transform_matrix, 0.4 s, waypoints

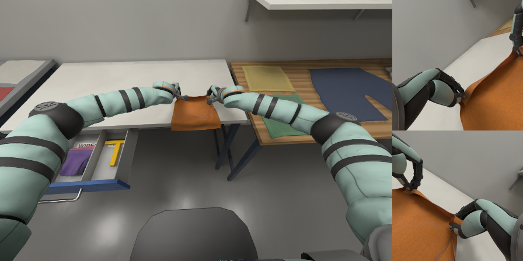R 668 -97 860, 27 31 -91, 96 1 29, 0, tips 14 36 102, 18 47 104, 3 49 104. L 693 52 861, 28 -17 -94, -96 0 -28, 0, tips 13 -36 103, 17 -47 105, 3 -46 105. Base. Head -3 45. Camera 165 -5 1312, 57 -4 -82, -5 -100 1
right matrix: -0.096 0.958 0.270 0.668 0.950 0.007 0.312 -0.097 0.297 0.286 -0.911 0.860; gripper: 0.000; thumb: 0.014 0.036 0.102; index: 0.018 0.047 0.104; middle: 0.003 0.049 0.104
left matrix: -0.045 -0.959 0.281 0.693 -0.985 -0.004 -0.171 0.052 0.165 -0.284 -0.944 0.861; gripper: 0.000; thumb: 0.013 -0.036 0.103; index: 0.017 -0.047 0.105; middle: 0.003 -0.046 0.105
base: 0.000 0.000 0.000
head: -0.052 0.787

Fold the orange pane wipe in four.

right matrix: -0.088 0.966 0.244 0.681 0.949 0.007 0.314 -0.099 0.302 0.260 -0.917 0.853; thumb: 0.014 0.041 0.100; index: 0.017 0.042 0.102
left matrix: -0.040 -0.967 0.252 0.706 -0.985 -0.003 -0.171 0.049 0.166 -0.255 -0.953 0.851; thumb: 0.014 -0.046 0.099; index: 0.017 -0.039 0.102; middle: 0.003 -0.044 0.103
